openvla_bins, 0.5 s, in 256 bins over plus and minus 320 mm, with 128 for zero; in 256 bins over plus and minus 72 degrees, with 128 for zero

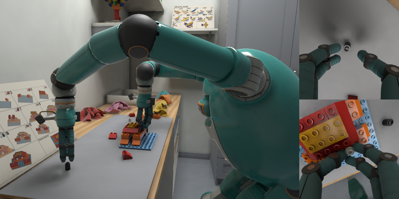R -24 112 936, -2 95 30, 50 -25 83, 0, tips 0 -11 145, 12 14 147, -12 -1 143. L -256 170 671, 0 100 10, -35 -9 93, 29, tips 0 24 146, 12 -22 146, -12 -23 147. Base. Camera 338, 1 -99 -16

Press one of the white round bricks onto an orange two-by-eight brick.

129 123 128 128 128 128 35 128 122 128 128 135 129 128 134 129 128 128 128 128 128 128 59 128 128 128 128 128 128 128 128 128 128 128 128
